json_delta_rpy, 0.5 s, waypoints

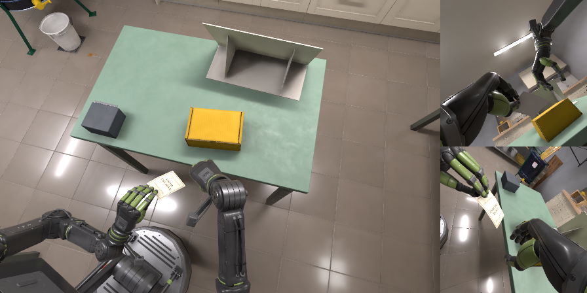R 546 -141 156, 0 0 -100, 26 97 0, 36, tips 15 21 124, 21 72 125, 4 72 125, -12 73 122, -27 75 109. L 431 -28 164, 97 0 -25, -25 8 -97, 0, tips 16 -39 124, 21 -52 126, 4 -50 125, -13 -47 122, -27 -49 109. Base. Camera 471 -293 909, 26 22 -94, 56 -83 -4

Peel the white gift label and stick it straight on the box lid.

{"right": {"position": {"x": 0.7, "y": 0.6, "z": 0.0}, "rotation": {"roll": -0.1, "pitch": 0.0, "yaw": -0.2}, "thumb": {"thumb_x": 0.1, "thumb_y": -0.3, "thumb_z": 0.1}, "index": {"index_x": 0.0, "index_y": 1.3, "index_z": 0.2}, "middle": {"middle_x": -0.1, "middle_y": -0.1, "middle_z": 0.4}, "ring": {"ring_x": 0.0, "ring_y": -0.1, "ring_z": 0.0}, "little": {"little_x": -0.1, "little_y": 0.7, "little_z": -0.2}}, "left": {"position": {"x": -0.4, "y": 1.1, "z": 0.1}, "rotation": {"roll": 0.0, "pitch": 0.1, "yaw": -0.1}, "thumb": {"thumb_x": -0.4, "thumb_y": -5.1, "thumb_z": -1.2}, "index": {"index_x": -0.4, "index_y": 2.0, "index_z": -0.7}, "middle": {"middle_x": 0.2, "middle_y": 2.3, "middle_z": -1.2}, "little": {"little_x": -0.1, "little_y": -0.4, "little_z": 0.0}}, "base": {"forward": 69.4, "left": -135.1, "turn_left": 12.4}}
